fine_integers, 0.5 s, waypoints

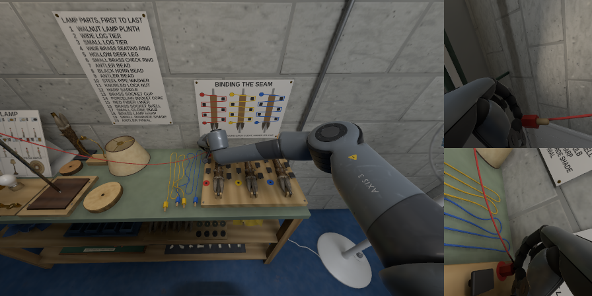R 711 67 788, 39 -19 -90, 65 75 12, 0, tips 15 38 107, 24 50 106, 6 44 69, -13 41 62. L 295 725 1566, 48 87 -12, -64 25 -73, 0, tips 18 -38 107, 24 -52 109, 6 -44 69, -13 -41 61. Base. Head 0 40. Camera 132 0 1287, 77 0 -64, 0 -100 0
71095,6673,78778,9740,25116,-575,0,1520,3811,10703,2423,4962,10605,560,4383,6911,-1328,4099,6157,29490,72539,156551,-13726,9951,1783,0,1767,-3810,10693,2438,-5194,10852,560,-4409,6884,-1329,-4094,6087,0,0,0,-15,6968

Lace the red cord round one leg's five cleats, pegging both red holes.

71295,6473,76978,9735,25178,-764,0,1731,4053,10642,2416,4810,10781,560,4382,6922,-1314,4056,6181,29848,72510,156361,-13731,9975,1808,35,1810,-3916,10676,2449,-5058,10678,560,-4408,6806,-1340,-4092,6096,12,0,-2,-24,6969
